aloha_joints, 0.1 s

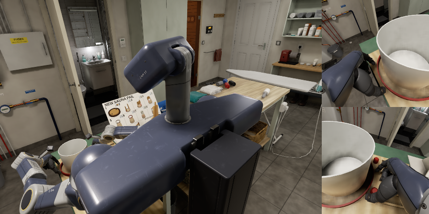R joints -3 60 -63 46 28 -48 68, 672 84 918, 6 39 -92, 99 -14 0, 47, tips 15 5 125, 15 89 125, 6 44 74, -10 40 66, -21 39 60. L joints 30 64 -52 27 82 -55 -23, 700 279 918, -6 -39 -92, -99 14 0, 48, tips 15 -4 124, 15 -90 125, 7 -44 74, -10 -40 66, -22 -39 60. Torso joints 651. Base. Camera -252 287 1645, 70 -56 -45, -64 -77 -4
[0.530, 1.122, -0.910, 0.478, 1.426, -0.959, -0.401, 0.50, 0.015, -0.004, 0.124, 0.015, -0.090, 0.125, 0.007, -0.044, 0.074, -0.010, -0.040, 0.066, -0.022, -0.039, 0.060, -0.060, 1.040, -1.094, 0.803, 0.493, -0.833, 1.189, 0.49, 0.015, 0.005, 0.125, 0.015, 0.089, 0.125, 0.006, 0.044, 0.074, -0.010, 0.040, 0.066, -0.021, 0.039, 0.060, 0.651, 0.000, 0.000, 0.000]

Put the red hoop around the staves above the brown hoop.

[0.519, 1.103, -0.902, 0.464, 1.425, -0.930, -0.427, 0.49, 0.015, -0.004, 0.124, 0.015, -0.089, 0.125, 0.006, -0.043, 0.074, -0.010, -0.040, 0.065, -0.021, -0.039, 0.060, -0.072, 1.026, -1.093, 0.773, 0.483, -0.804, 1.191, 0.49, 0.015, 0.004, 0.125, 0.015, 0.089, 0.125, 0.006, 0.044, 0.074, -0.010, 0.040, 0.067, -0.021, 0.039, 0.059, 0.651, 0.000, 0.000, 0.000]
